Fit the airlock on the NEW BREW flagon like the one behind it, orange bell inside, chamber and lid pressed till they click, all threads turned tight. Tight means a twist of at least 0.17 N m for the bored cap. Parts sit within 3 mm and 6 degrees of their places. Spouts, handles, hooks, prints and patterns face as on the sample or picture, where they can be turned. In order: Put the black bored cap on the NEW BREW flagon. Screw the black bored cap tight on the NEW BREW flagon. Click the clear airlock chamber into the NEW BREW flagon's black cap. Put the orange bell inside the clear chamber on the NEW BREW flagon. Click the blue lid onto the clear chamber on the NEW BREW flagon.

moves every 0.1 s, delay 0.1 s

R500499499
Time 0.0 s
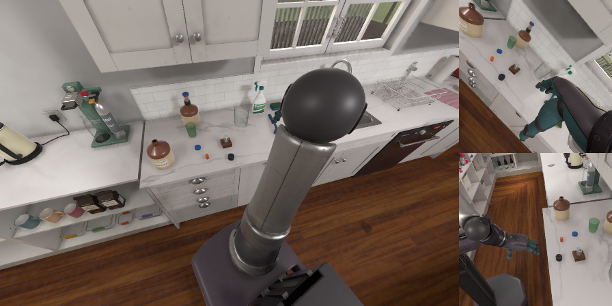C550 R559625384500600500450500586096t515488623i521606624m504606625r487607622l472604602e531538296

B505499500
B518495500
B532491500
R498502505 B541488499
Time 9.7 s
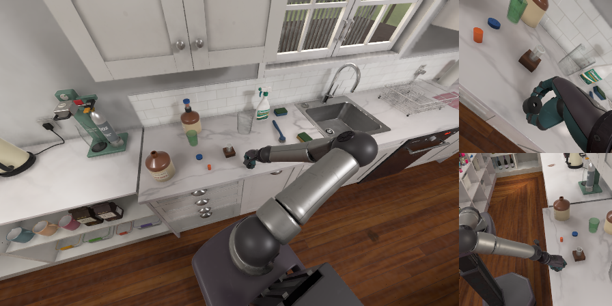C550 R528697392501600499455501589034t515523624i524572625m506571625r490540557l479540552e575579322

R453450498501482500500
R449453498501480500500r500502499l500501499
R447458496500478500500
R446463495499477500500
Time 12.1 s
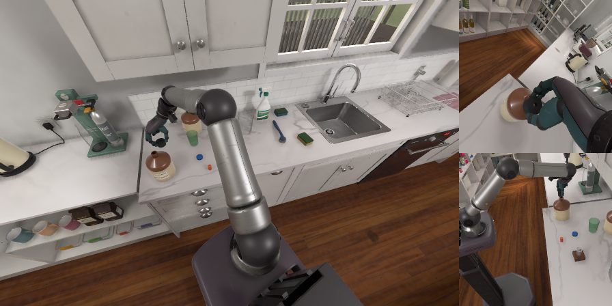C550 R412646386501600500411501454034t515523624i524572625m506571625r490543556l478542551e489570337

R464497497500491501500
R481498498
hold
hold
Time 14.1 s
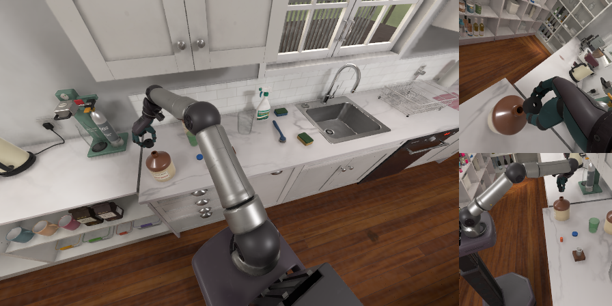C550 R403650385500600500415500447034t515523624i524572625m506571625r490543556l478542551e482578340

R503532499
R502523500t504528491
R502516499
R502511499
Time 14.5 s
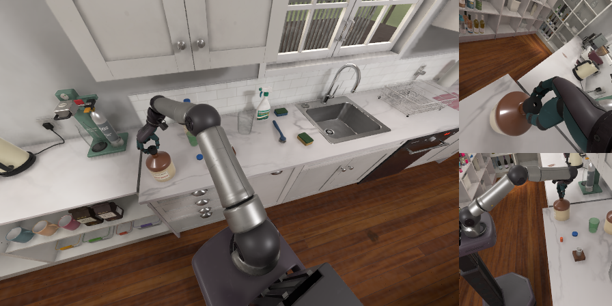C550 R403660385501600500415501447034t515523624i524572625m506571625r490543556l478542551e482581341

R502509500
R501508500
hold
hold
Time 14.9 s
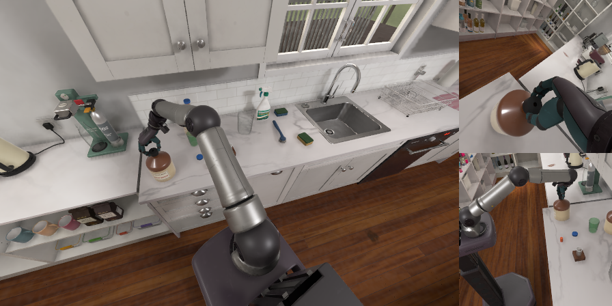C550 R403663386500600500415501447033t516523624i524572625m506571625r490543556l478542551e482582342

hold
R501503499500523500500
R501503499500546500500
R502503498500564500500e505447464
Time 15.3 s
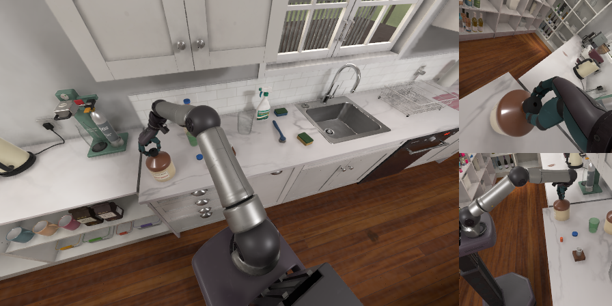C550 R403663386500600500409500459033t517523624i524571625m507570625r490543556l478542551e484576339

R502504498501568500500
R502504498501566500500
R502504498501562500500
R502504498500558500500
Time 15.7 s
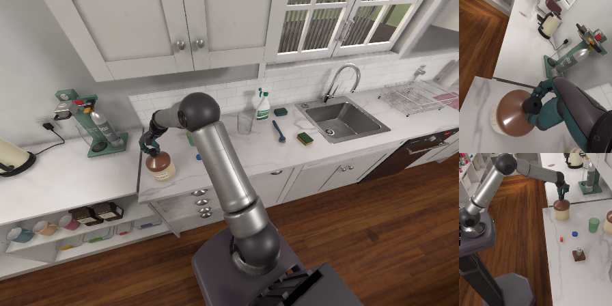C550 R403663386501600500406501534033t515522624i524571625m507571625r490543556l478542551e477561323

R502505498501554500500
R502505498501551500500
R502504498501551500500
R501504499501553500500
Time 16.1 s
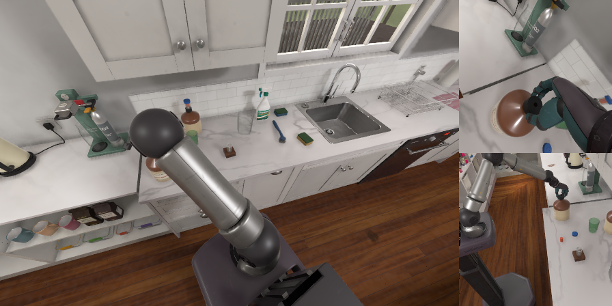C549 R403664386501600500444501583033t515523624i524571625m506571625r490543556l478542551e456565298

R500503499501556500500
R499503499502560499500t502528491i498486497e446583450
R499503499502564499500
R499503499502568499500
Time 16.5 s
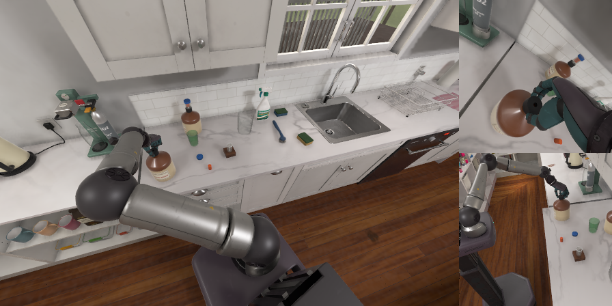C549 R404663386500600499508501600033t515522624i524571625m506570624r490543556l478542551e437588281

R500503499501566500500t503522494i498490498m499491497
R501502499501549499500t502507499i499497499m500497499
R502501500501528499500t502499500i500501500m501500500
Rt503497500i500503500m501502500
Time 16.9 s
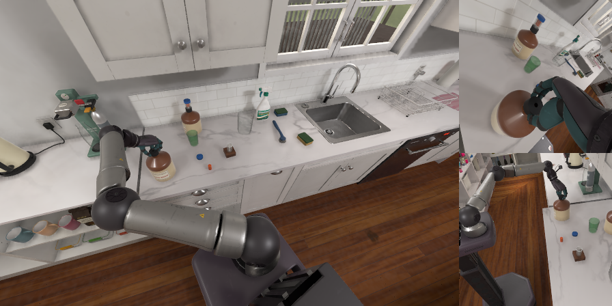C550 R403664386500600501569499573035t512521624i524571625m506572625r490543556l478542551e434603290

R502500499500500500500t503495500i500505500m500504500
R501499499499478500500t503493500i500508500m500508500r500500503l500498504e499490478
R501498499499455500500i500505500r500499504l500499503
R502497498500439500500t500498500m500503500r500498507l501498505
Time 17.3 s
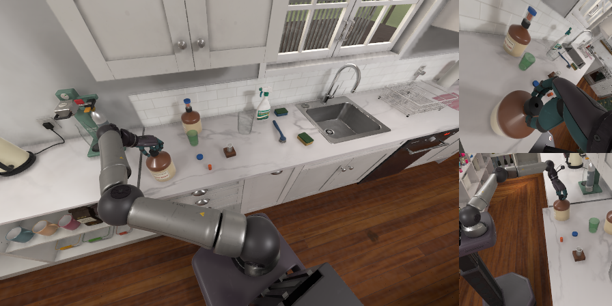C550 R403664386501600500562500578048t515515624i524578625m507578625r490542558l478541553e434600284

R503498498500433500500r500499504l501499503
R504499499500434500500r500501503
R503500500501437500500r500500502l500500502
R502499500501441501500
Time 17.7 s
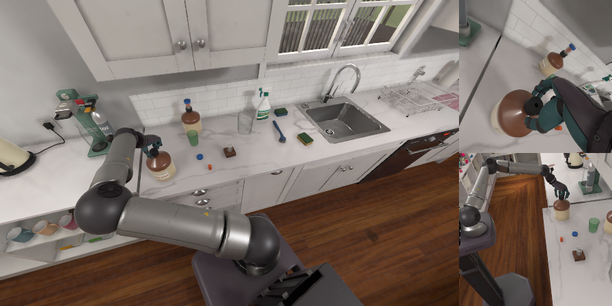C549 R404664386501600498490502600050t515514624i524579625m507579625r490542563l479539556e444577286

R500498499501445501500r500500502l500500502
R500495498501448501500r500500502l500500502
R499493499501447502500r500499501e571479577
R499493500500446502500r500499501e566496574
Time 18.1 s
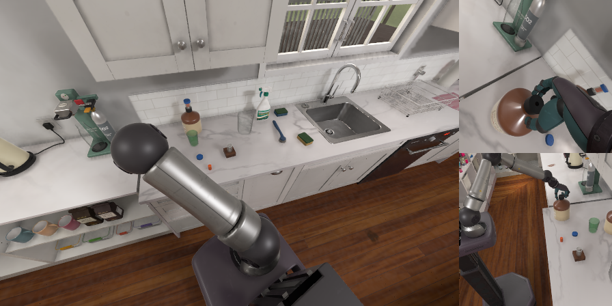C550 R404666385503600499432502573050t515514624i524579625m507579625r490541566l478539559e466561310

R500493501500442502500e556511569
R500494501500437502500e542526563
R501495501499442502500t500505500i500495500m500496500
R502497502499461502500
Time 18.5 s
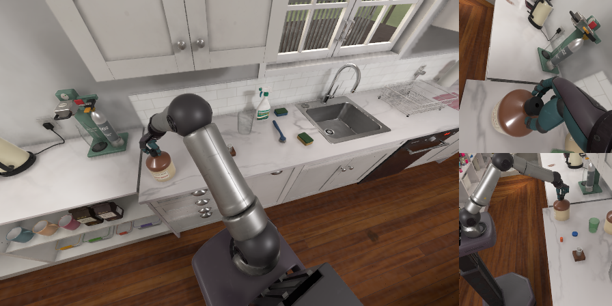C550 R403664385503600501401502513050t515514624i524579625m507579625r490540566l478539559e481567331

R503498501499481502500t500505500i500496500m500496500
Rt500499500i500496500m500496500
R502499499500507501500i500496500m500496500
R501501500500530500500i500496500m500496500
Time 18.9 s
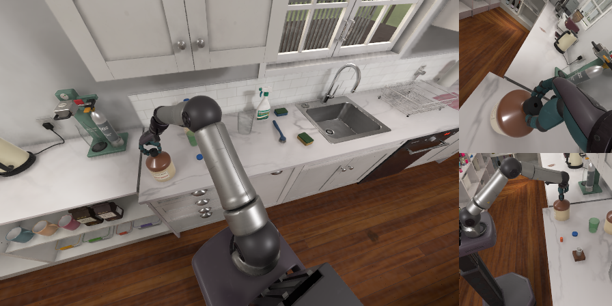C550 R403664385501600501401501488041t515517624i524572625m507573625r490540566l478539559e483570334

R501502499500549500500i500501500m500496500
R502501499500558500500m500496500
R503501499501558500500t500506500i499498500m500499500r500500499
R503500501501555500500t501515498i499492499m499494498r500500497l501500498
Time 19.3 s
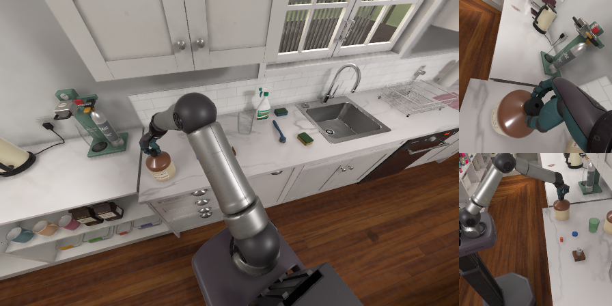C550 R403665385501600499409501541041t515516624i524572625m507572625r490540566l478539559e475561320

R503500501501553500500t502524495i499487497m499489496e430511421
R503499501502551500500t502526493i498486496m499486495r500500497l501500497
R503498501502552500500t502526492i498484496m499485495r500500497
R503497501502554500500r500500497l500500498
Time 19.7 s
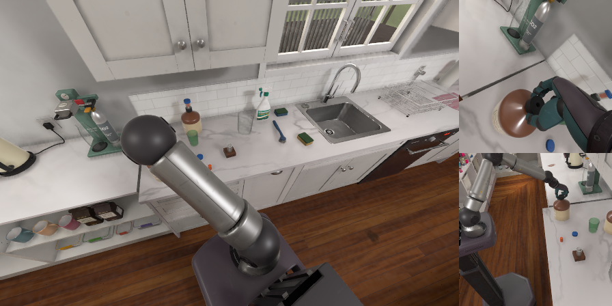C550 R403666385500600499450501587034t516522624i524570625m506571625r490540563l479539557e452568295

R502497501502558499500r500500497l500500498
R501497500502561499500t501526493m500486496r500500497l500501498
R500497499502565499500t500520496i499490498m500490498l500501498
R500497499502568500500t501522495i499489498m500489497r500501497l500501498
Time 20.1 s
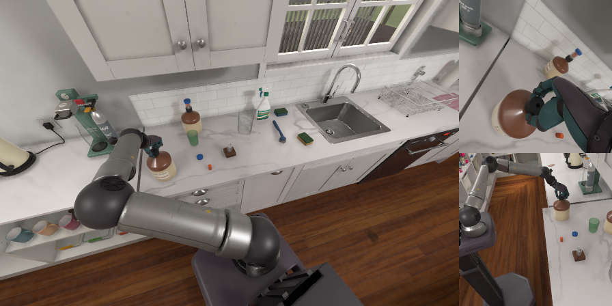C550 R404665386500600499517501599034t515521624i524569625m506570625r491540559l479540554e436593280

R501497498502559499500t501512498i499494499m500493498r500500499l500500499
R502496498501539499500t502501500i500499500m500498499r500500501l500499501
R502495498500519500500t502498500i500502499m500501499
Rt502496500i500503499m499502499
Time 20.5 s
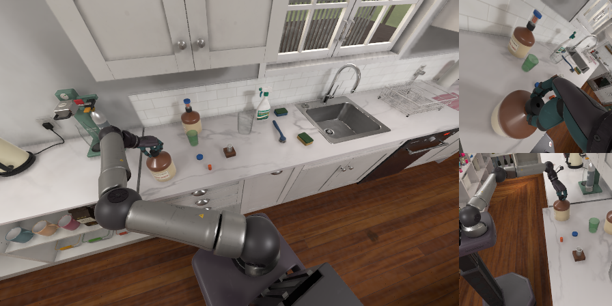C550 R404665385501600501571499571036t514520624i524570626m507573626r491540558l478540553e434604289

R501496498499491500500t501492499i499508499m499506499r500500502l500500502e499498493
R500498499499468500500t500494500i499509500m500507500r500500504l501499502
R501499500499447500500t500497500i499506500m500505500l501499503
R503499499500435500500i500502500m500501500r499501503
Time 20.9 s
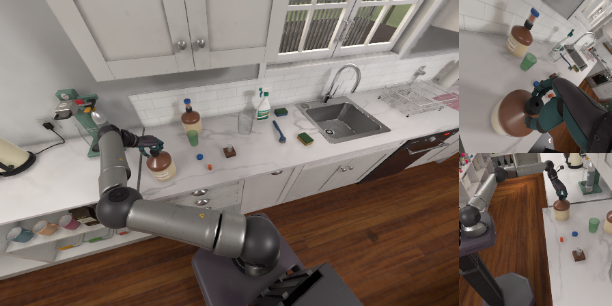C550 R403664386500600500557500582051t515513624i524579625m506579625r491540562l479539556e434599283

R504499499501433500500t500501500r499500502l500500502
R503500499501435500500i500499500r500500502
R503501500501439500500r500500502l500500502
R502500499501443500500r500500502
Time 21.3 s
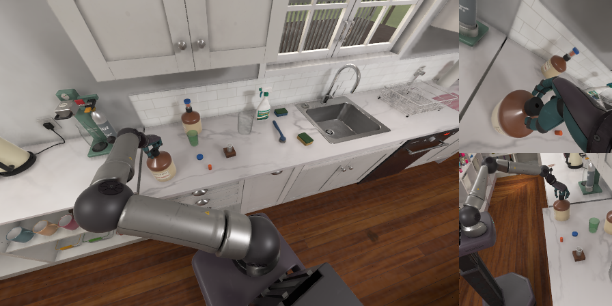C550 R404665386501600499483501599051t515514624i524580625m506580625r490540565l479539558e445575287

R501497498501446501500
R499495498501447501500e572467578
R499494499501446502500e569485576
R499493500500445502500e561502571
